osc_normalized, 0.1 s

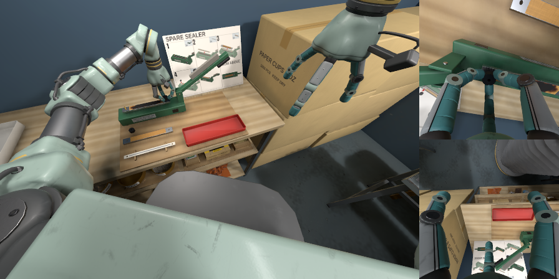R 423 -160 329, 0 0 -100, 0 100 0, 142, tips 0 -82 147, 71 41 147, -71 41 147. L 593 342 99, 0 0 -100, -98 22 0, 19, tips 0 17 146, 15 -9 146, -15 -9 145. Base. Camera 96 16 544, 55 12 -83, 21 -98 0

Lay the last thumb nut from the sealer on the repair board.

[0.000, 0.000, 0.000, 0.000, 0.000, 0.000, -1.00, 0.000, 0.000, 0.000, 0.000, 0.000, 0.000, 0.000, 0.000, 0.000, 0.002, 0.001, 0.006, 0.002, -0.003, 0.138, 0.94, 0.000, 0.000, 0.000, 0.000, 0.000, 0.000, 0.000, 0.000, 0.000, 0.000, 0.000, 0.000]
